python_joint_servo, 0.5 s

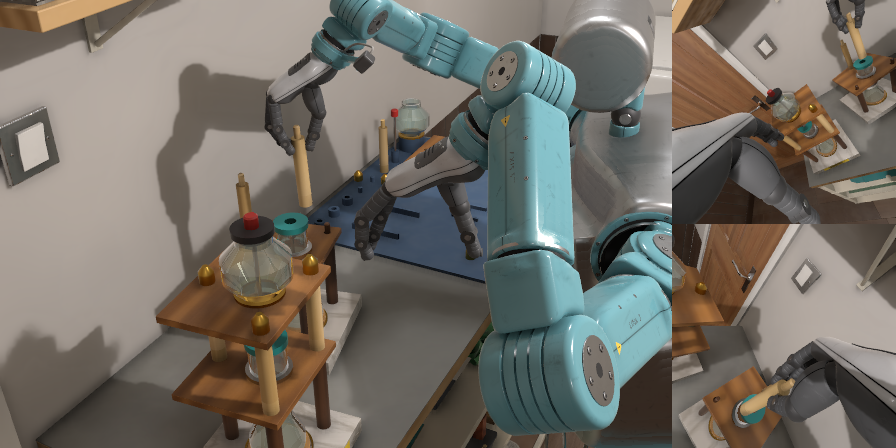R joints 118 19 -70 87 74 -97 56, 551 -49 379, 0 0 -100, 99 16 0, 12, tips 15 30 124, 25 58 126, 6 58 125. L joints 123 64 -49 130 104 -116 68, 341 269 401, 0 0 -100, -100 0 0, 96, tips 15 12 123, 21 -106 124, 4 -106 125. Torso joints 249. Base. Camera 280 1045 878, 17 -85 -50, -98 -17 -6
right.servo_j([2.057, 0.329, -1.218, 1.518, 1.284, -1.697, 0.978])
right.gripper.move(0.012)
right.move_thumb(0.015, 0.030, 0.124)
right.move_index(0.025, 0.058, 0.126)
right.move_middle(0.006, 0.058, 0.125)
left.servo_j([2.143, 1.116, -0.847, 2.275, 1.823, -2.019, 1.179])
left.gripper.move(0.096)
left.move_thumb(0.015, 0.012, 0.123)
left.move_index(0.021, -0.106, 0.124)
left.move_middle(0.004, -0.106, 0.125)
torso.move(0.249)
base.move(0.000, 0.000, 0.000)

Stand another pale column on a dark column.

right.servo_j([1.985, 0.247, -1.300, 1.556, 1.204, -1.622, 1.101])
right.gripper.move(0.000)
right.move_thumb(0.019, 0.052, 0.117)
right.move_index(0.021, 0.043, 0.120)
right.move_middle(0.006, 0.052, 0.122)
left.servo_j([2.145, 1.117, -0.845, 2.274, 1.826, -2.020, 1.179])
